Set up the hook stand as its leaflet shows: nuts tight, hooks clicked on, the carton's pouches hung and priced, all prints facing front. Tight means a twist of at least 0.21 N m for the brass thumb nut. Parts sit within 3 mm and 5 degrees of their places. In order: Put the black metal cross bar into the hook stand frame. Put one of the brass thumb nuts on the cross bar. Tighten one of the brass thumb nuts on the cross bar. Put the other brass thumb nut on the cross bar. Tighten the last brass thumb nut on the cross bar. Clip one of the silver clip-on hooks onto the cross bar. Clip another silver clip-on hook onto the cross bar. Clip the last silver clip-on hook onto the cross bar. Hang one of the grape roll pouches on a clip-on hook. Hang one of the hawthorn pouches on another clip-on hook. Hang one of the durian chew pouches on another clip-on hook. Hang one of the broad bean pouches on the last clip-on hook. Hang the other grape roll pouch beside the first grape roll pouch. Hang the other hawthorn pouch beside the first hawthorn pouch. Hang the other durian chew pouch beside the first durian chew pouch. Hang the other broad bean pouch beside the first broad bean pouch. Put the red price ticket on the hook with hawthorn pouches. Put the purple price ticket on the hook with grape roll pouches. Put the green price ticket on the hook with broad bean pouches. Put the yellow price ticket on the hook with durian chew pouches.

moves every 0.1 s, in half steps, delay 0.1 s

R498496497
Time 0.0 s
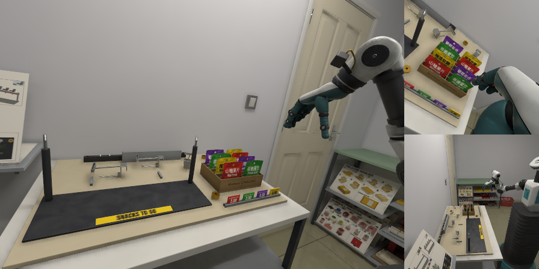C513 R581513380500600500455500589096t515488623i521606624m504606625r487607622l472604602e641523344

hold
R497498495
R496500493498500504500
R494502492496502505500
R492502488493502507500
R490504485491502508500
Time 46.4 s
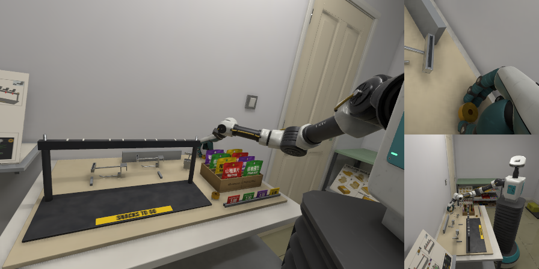C513 R519583487500600500416500554025t515526624i523566626m506567625r490541565l479539560e600531420

Rt500501500i500499500m501500500
Rt501508498i500496499m500497499r500500499l500500499
Rt501515496i499493498m500494498r500500497l500500497
Rt502519494i499491497m499492497l501500497
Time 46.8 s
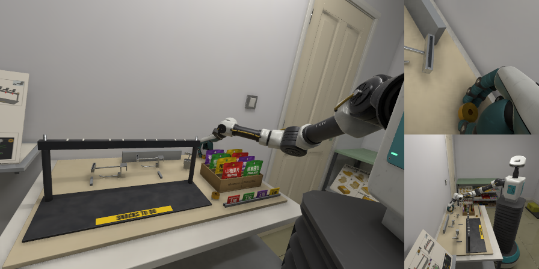C513 R519583487500600500416500554023t515528624i524564626m506567625r490541565l479539559e600531420

Rt502517495m499492497r500500497
Rt502518495i498490497m500490497r500500497l501501498
R502490496m500490496l500500498
R502480496r500500497l500500498
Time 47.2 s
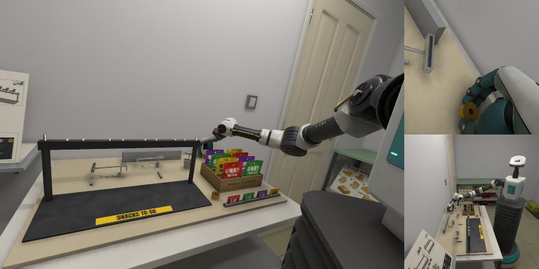C513 R519583487500600500416500554021t515529624i524564625m506566625r490541561l479540556e600531420

R501472497l500500498
R501470497t501518494m500491497r500501497l500501498
R501476497
Rl500501498
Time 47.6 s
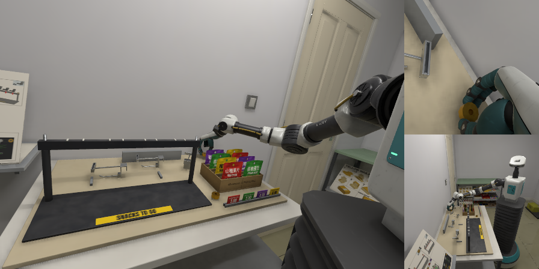C513 R519579487500600500416500554021t516529624i523563625m506566625r490541558l479540553e601529421

Rr500501499
hold
hold
R502490496r499501499l500501499
R501478497e494484499
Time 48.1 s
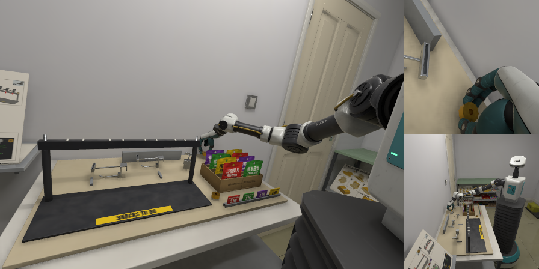C513 R519578487500600500416500554021t515529624i523564625m506566625r490542557l478541551e601528422

R501460497e492468496
R501444497e492454496
R502440496e496450498
R502446496e494454499
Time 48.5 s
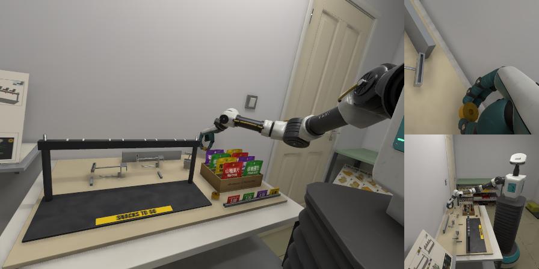C513 R519570487500600500416500554021t515529624i523564625m506566625r490543556l478542551e601523422

R503450498e493456497
R502454496e492458496
R501454497e492458496
R501462497e489464495
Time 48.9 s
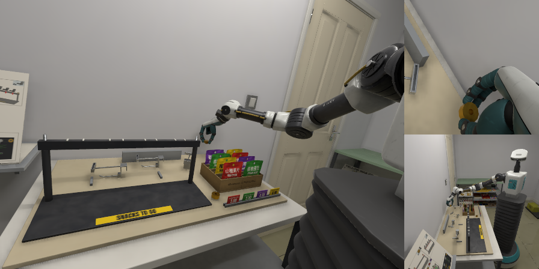C513 R519560487500600500416500554021t515529624i523564625m506566625r490543556l478542551e601513421

R501478497e489478495
hold
hold
hold
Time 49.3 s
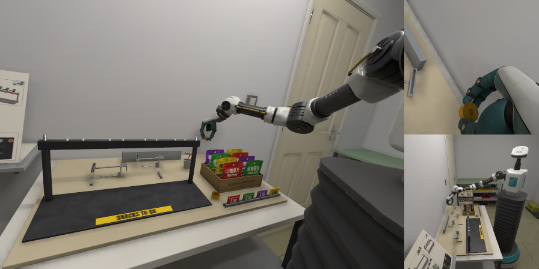C513 R519557487500600500416500554021t515529624i523564625m506566625r490543556l478542551e600508421

hold
hold
R502494496t500518494i499491497 B499500501
B493499507
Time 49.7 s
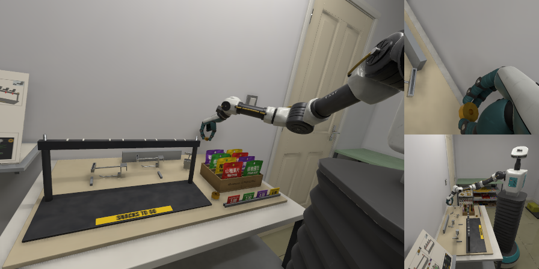C513 R519557487500600500416500554021t515529624i523564625m506566625r490543556l478542551e600508421

B483497516
B473495526
B463493535
B455491543
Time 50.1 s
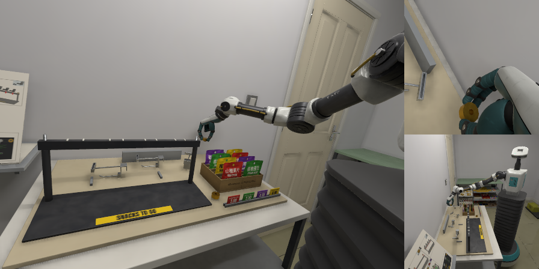C513 R516557483500600500414500550020t514529624i524563625m506566625r490543556l478542551e602508421

B447489550
B443487555
B440486558
B441487557
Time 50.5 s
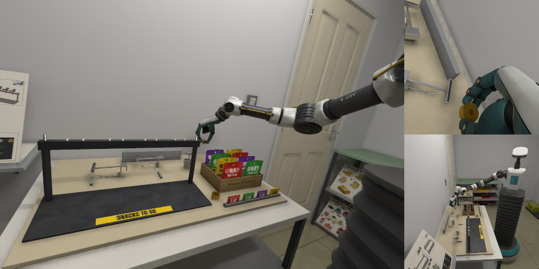C513 R514557469500600500407500536020t514529624i524563625m506566625r490543556l478542551e607508421

B443488555
B445488554
Rt502518495m499490496 B451489548
B457491541
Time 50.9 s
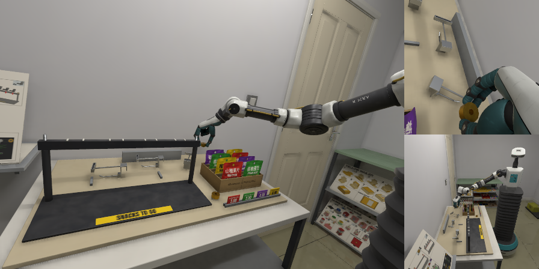C513 R514557455500600500402500521020t514529624i524563625m506566625r490543556l478542551e612508422

B466493532
B476495523
B487497513
hold
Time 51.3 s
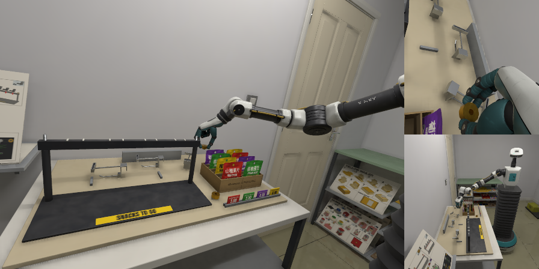C513 R515557448500600500401500512020t515529624i524563625m505566625r490543556l478542551e616508423

hold
hold
hold
hold
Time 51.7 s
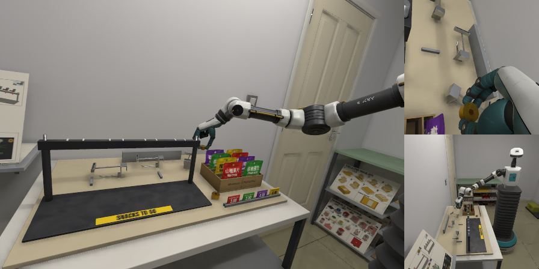C513 R513557447500600500401500512020t515529624i524563625m505566625r490543556l478542551e616508423

hold
hold
hold
hold
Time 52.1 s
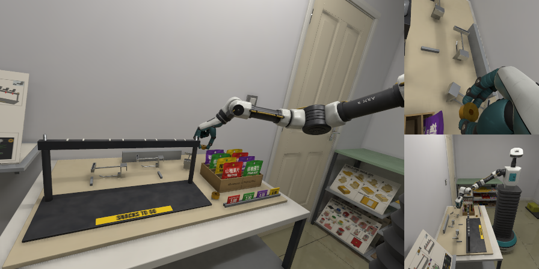C513 R514557447500600500401500512020t515529624i524563625m505566625r490543556l478542551e616508423

R501490494500494500500
R499482491500486500500
R497470488500478500500
R495464482500470500500
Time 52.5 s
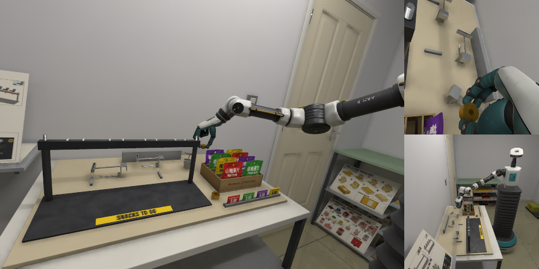C513 R513555446500600500400500506020t515529624i524563625m505566625r490543556l478542551e616507424

R494458477500466500500
R491454472501464502500
R489452469500462500500
R489454466500462500500
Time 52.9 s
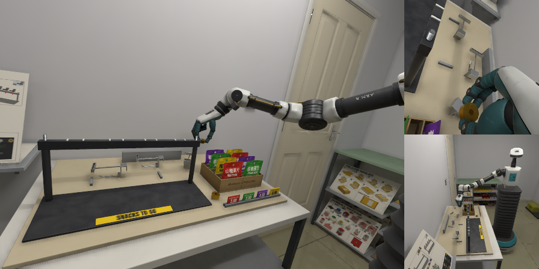C513 R512549443500600500401500485020t515529624i524563625m505566625r490543556l478542551e612504424

R490456463500462500500
R490456461500462500500
R490456456500462500500
R490456453500464500500
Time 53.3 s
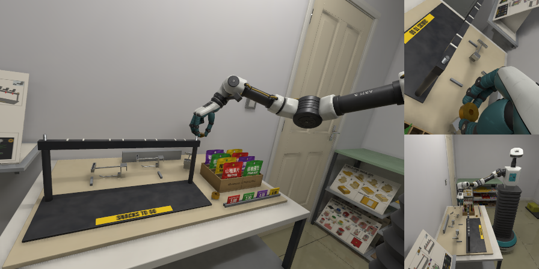C513 R509539435500600500410500456020t515529624i524563625m505566625r490543556l478542551e605502420

R490458453500464500500
R491460451500462500500
R490464446500462500500
R491466443500464500500
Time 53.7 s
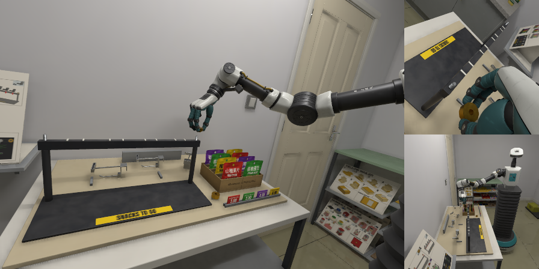C513 R506533427500600500423500437020t515529624i524563625m505566625r490543556l478542551e596499414

R494470444500464500500
R494476448500468500500
R498490461500476500500
R501502476500486500500
